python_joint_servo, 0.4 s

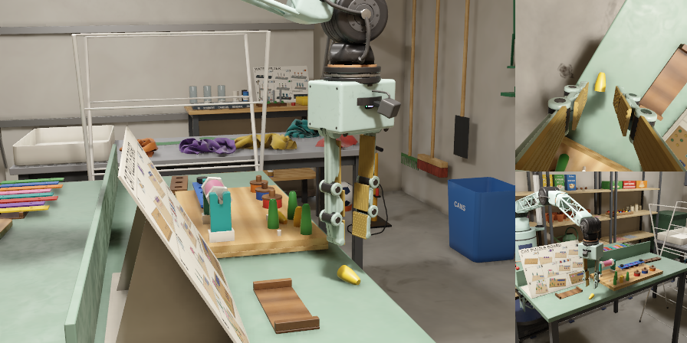R joints -2 72 39 0 70 -113, 1115 31 99, -1 1 -100, -91 -41 1, 44. Torso joints 228. Base. Camera 793 -897 396, 18 96 -20, 98 -18 -2
arm.servo_j([-0.027, 1.260, 0.674, 0.006, 1.216, -1.966])
arm.gripper.move(0.044)
torso.move(0.228)
base.move(0.000, 0.000, 0.000)

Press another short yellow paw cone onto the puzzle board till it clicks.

arm.servo_j([-0.029, 1.259, 0.687, 0.001, 1.197, -1.962])
